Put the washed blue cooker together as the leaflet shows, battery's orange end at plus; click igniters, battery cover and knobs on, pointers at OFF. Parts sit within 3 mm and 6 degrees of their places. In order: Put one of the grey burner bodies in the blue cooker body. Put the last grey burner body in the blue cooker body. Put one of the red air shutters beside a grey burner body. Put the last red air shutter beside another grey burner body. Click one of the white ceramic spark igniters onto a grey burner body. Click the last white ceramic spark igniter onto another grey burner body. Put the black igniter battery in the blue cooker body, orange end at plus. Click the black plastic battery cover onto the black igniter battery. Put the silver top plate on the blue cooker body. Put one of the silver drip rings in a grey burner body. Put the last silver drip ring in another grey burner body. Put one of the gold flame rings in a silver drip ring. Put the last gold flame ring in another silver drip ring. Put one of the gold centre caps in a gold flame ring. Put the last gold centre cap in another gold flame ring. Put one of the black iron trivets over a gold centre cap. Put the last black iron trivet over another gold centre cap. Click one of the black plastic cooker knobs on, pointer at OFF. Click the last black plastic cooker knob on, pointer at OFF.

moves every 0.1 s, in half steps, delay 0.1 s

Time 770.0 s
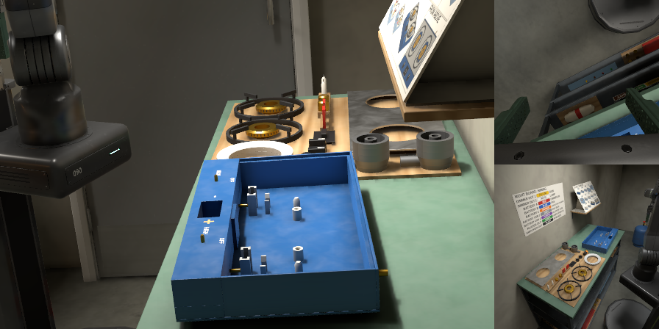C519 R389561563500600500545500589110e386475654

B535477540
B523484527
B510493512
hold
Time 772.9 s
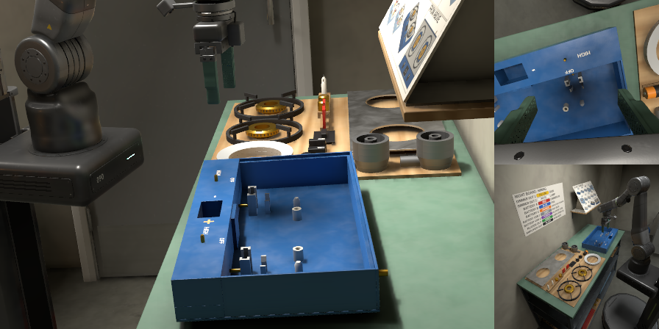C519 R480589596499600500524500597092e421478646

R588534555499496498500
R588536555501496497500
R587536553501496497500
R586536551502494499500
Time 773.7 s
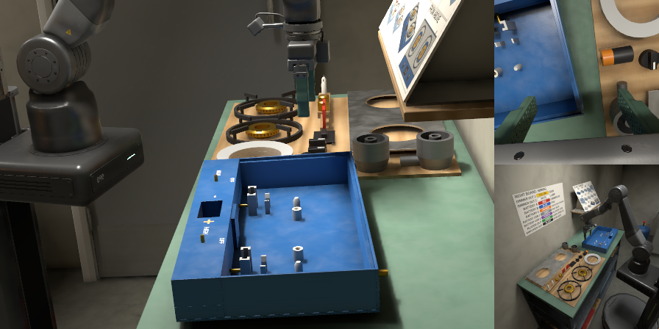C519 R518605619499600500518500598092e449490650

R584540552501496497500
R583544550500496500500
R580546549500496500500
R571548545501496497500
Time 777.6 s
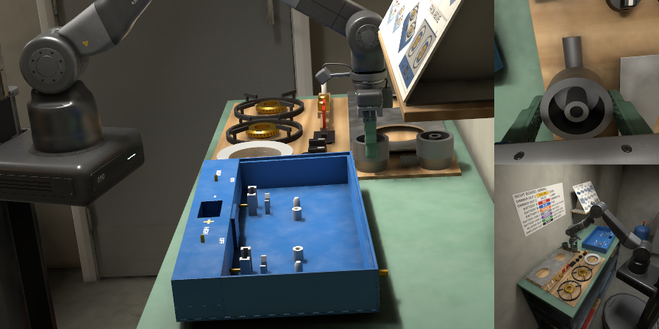C519 R547634638500600500511500599072e478516658

R483424479
R467418461
R454422443500498500500
R445436429
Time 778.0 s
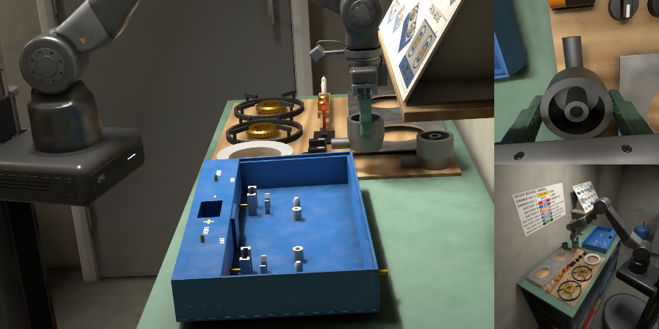C519 R543620633500600500511500599072e471507656

R440450420
R438462412
R439470410500498500500
R440478407
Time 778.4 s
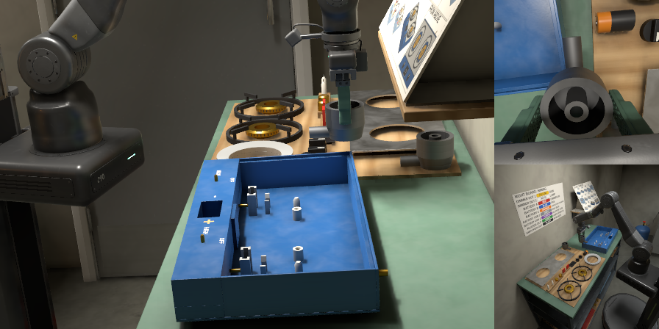C519 R531609616500600500510500600072e461499648

R444482405
R448486401498498501500
R452490399
R455494400
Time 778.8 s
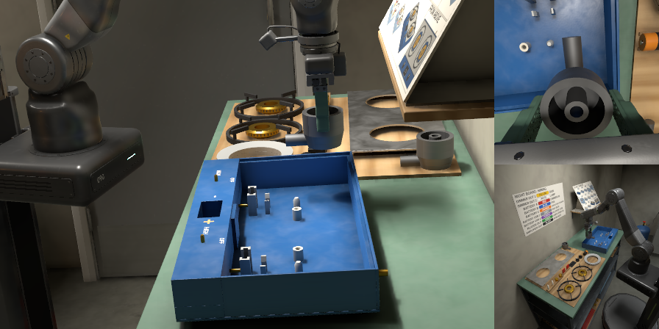C519 R520606596500600500508500600072e455496639

R458498398
R462500396500498500500
R465500394
R470502394
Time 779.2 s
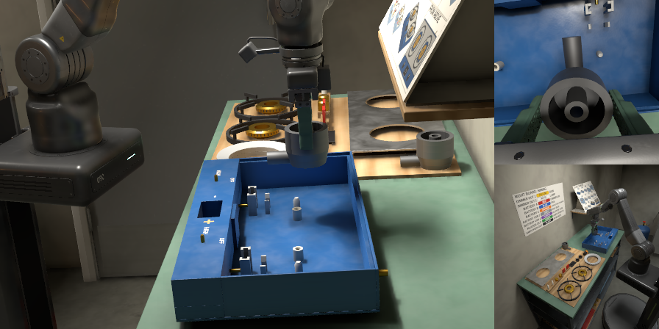C519 R511606574500600500507500600072e452499627

R473506395498498501500
R477512395
R480518396
R485528398
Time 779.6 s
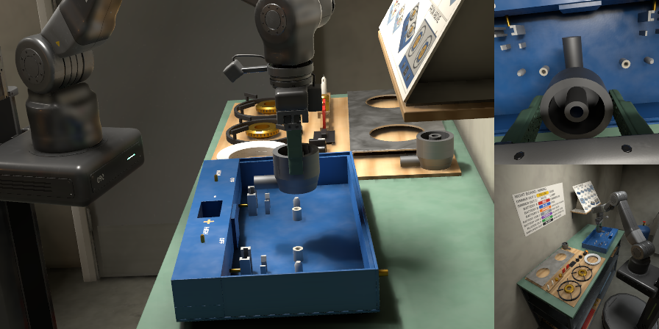C519 R506608551500600500506500600072e453506614

R488536403499498498500
R491546424
R496548446
R497542472
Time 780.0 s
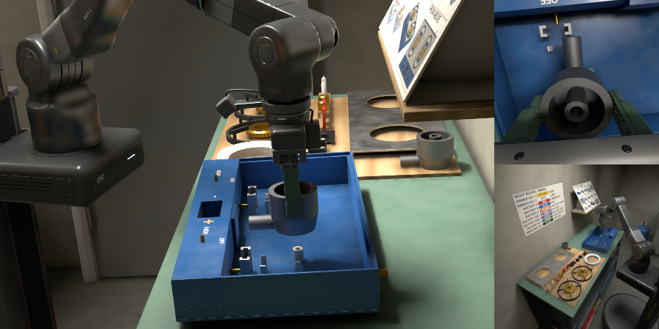C519 R503617530500600500505500600072e455520600

R498528487
R499512498
hold
hold
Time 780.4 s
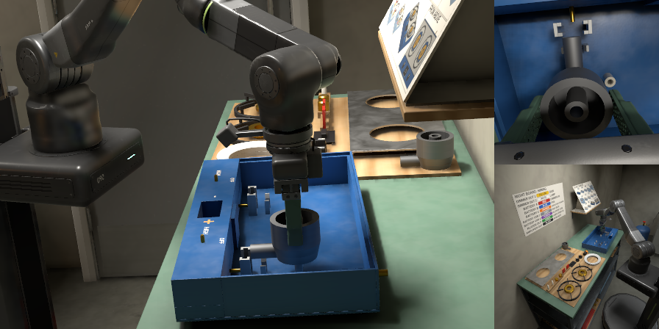C519 R503624526501600500505500600072e457526596

hold
hold
hold
R500494504
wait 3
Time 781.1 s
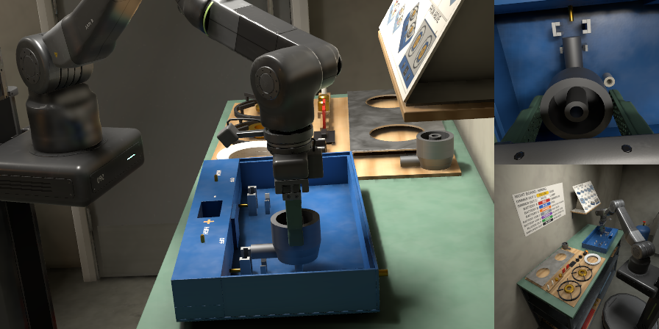C519 R503624526501600500505500600072e457525597

R497496504
R498498505
R498500505
R499500503
R499500503
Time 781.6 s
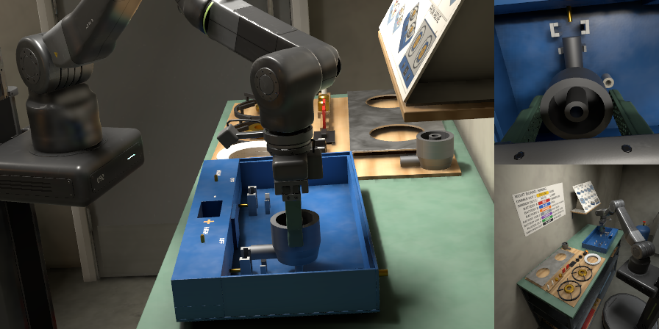C519 R503625527501600500505500600072e457525597

R499502503
R499504503
R499506503
R499506503
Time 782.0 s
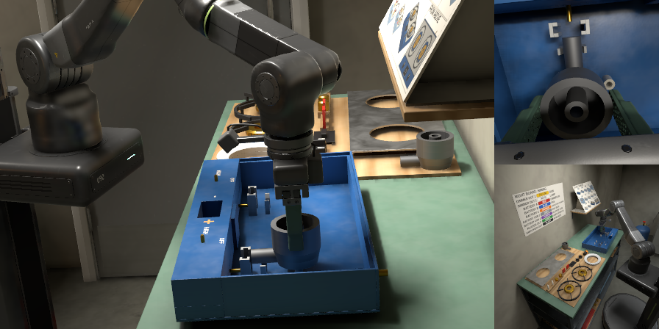C519 R503627526501600500505500600072e457526596

R499506503
R498504501
R498504501
R497506504
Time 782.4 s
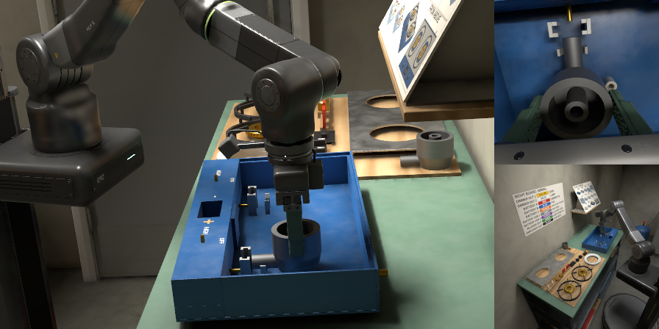C519 R503629526501600499505501600072e457527596

R499506503
R499506503
R499506503
R499504503
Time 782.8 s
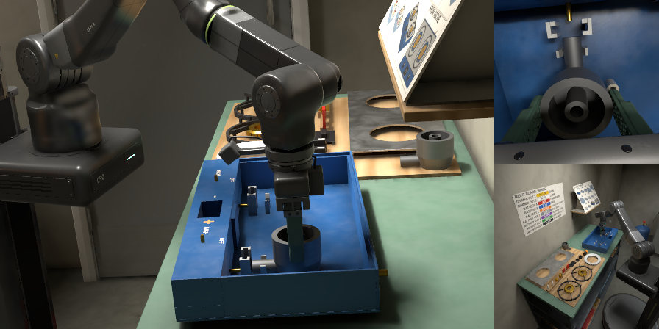C519 R503631526501600500505500600072e458528595

hold
hold
R497498504500500500510
hold
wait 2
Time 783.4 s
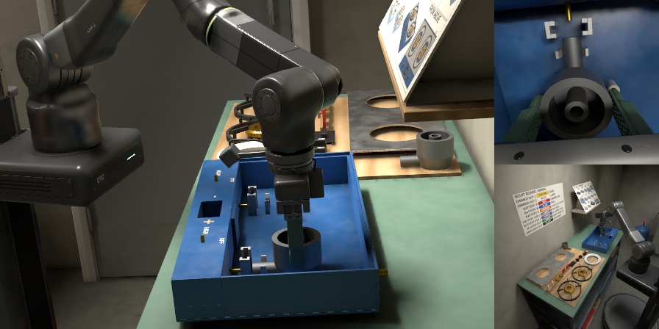C519 R503632526501600500505500600072e458529595

hold
hold
R499486503
R499472503
R499462503
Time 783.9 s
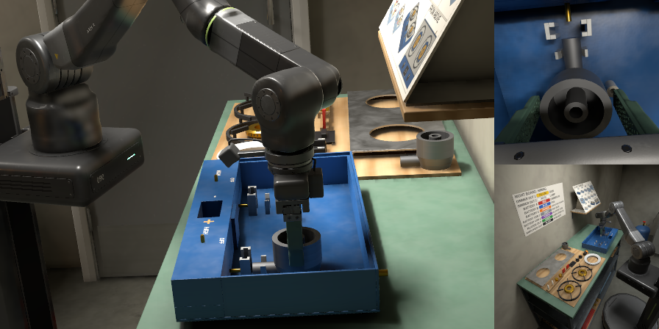C519 R503631527500600500505500600082e458529595

R499462507
R498466528
R499474552500500500510
R501482578
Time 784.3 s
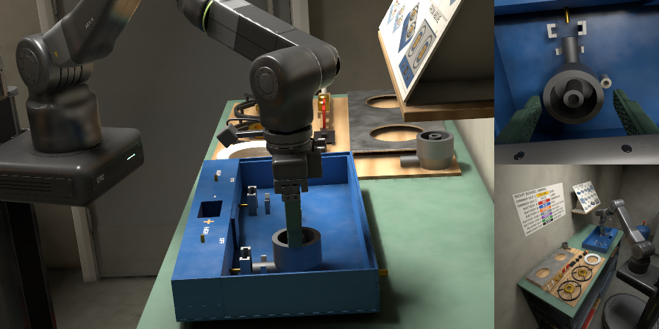C519 R503624528501600500505500600082e456524598

R503486597
R506488606
R510490609
R516494608
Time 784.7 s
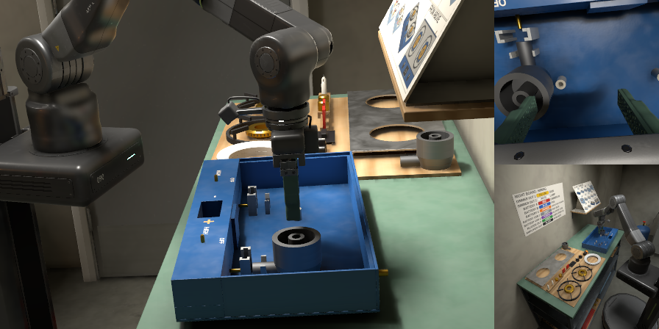C519 R504621547501600499505501600092e455512609

R520494608
R527496607
R532496605
R537496602
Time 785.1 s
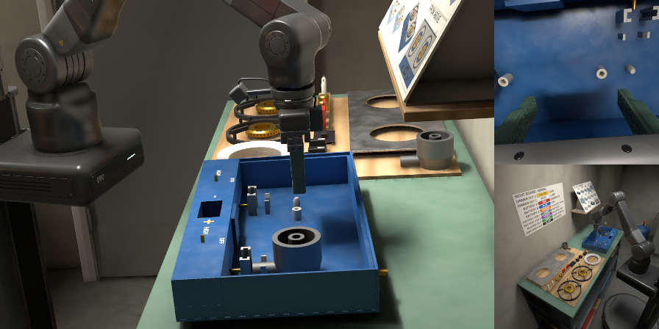C519 R508620570501600499505501600092e456504622

R543496599
R550498596
R554498591
R562498588500502500500
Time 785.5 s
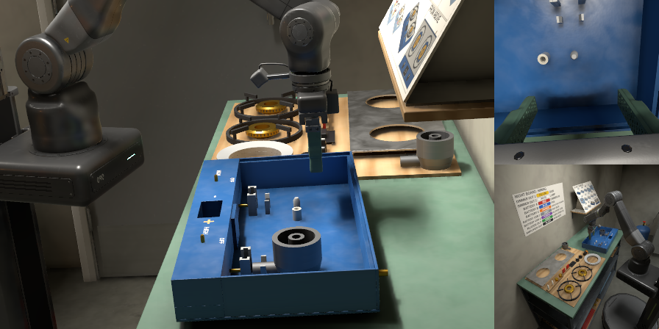C519 R517620591500600499505501600092e460502634

R566498583
R570500579
R575502574
R581500569
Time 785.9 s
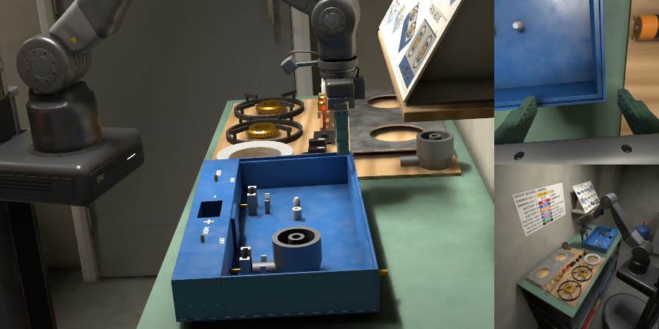C519 R532620609500600499506501600092e466505643

R584500565502500499500
R588502559
R590504556
R593504552
